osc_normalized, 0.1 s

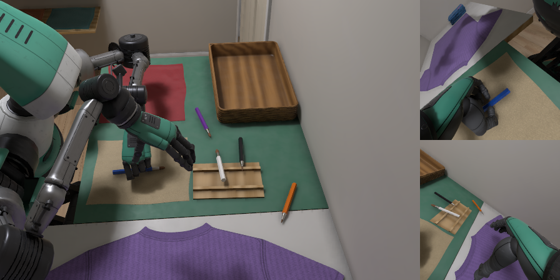R 473 -153 234, 0 0 -100, 100 0 0, 96, tips 15 -12 123, 21 106 124, 4 106 125, -13 107 122, -28 104 102. L 357 26 7, -3 16 -99, -7 98 16, 9, tips 17 -30 106, 18 -64 107, 6 -43 74, -10 -40 64, -22 -40 58. Base. Camera 589 -859 937, -1 74 -68, 100 2 0

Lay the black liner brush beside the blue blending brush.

[0.000, 0.000, 0.000, 0.000, 0.000, 0.000, -1.00, 0.000, 0.000, 0.000, 0.000, 0.000, 0.000, 0.000, 0.000, 0.000, 0.000, 0.000, 0.000, 0.000, 0.000, 0.000, 0.020, 0.006, 0.054, 0.000, 0.000, 0.014, 0.75, 0.001, 0.024, 0.000, -0.009, -0.028, 0.001, 0.000, 0.000, 0.000, 0.000, 0.000, 0.007, 0.000, 0.000, 0.000, 0.000, 0.000, 0.000]
